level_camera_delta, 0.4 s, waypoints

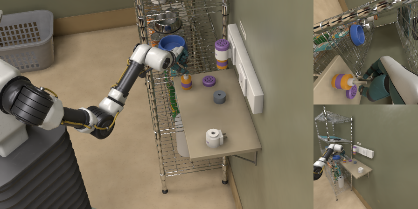R -9 1359 1555, 58 81 11, -8 -7 99, 9, tips 15 30 124, 15 64 125, 6 44 74, -10 41 65, -22 40 59. Base. Camera 1457, -6 70 71, 100 9 0

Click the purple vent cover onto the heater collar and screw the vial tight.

R499486500500501502509t500494500i500506500m500500500r500499501l500500500 B500500500
